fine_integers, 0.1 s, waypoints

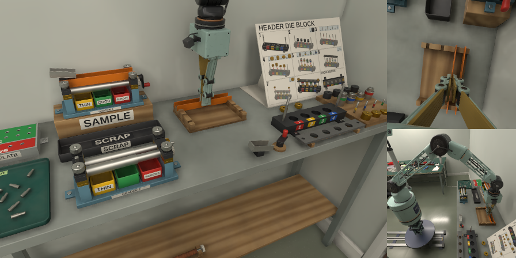R 957 -170 51, -1 0 -100, 100 -1 -1, 2. Base. Camera 235 219 472, 75 -36 -56, -42 -91 3
95708,-16964,5075,-22258,-22097,33,174,0,0,0

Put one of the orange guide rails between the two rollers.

95709,-16968,5081,-22206,-22218,42,0,-13,-1,-2
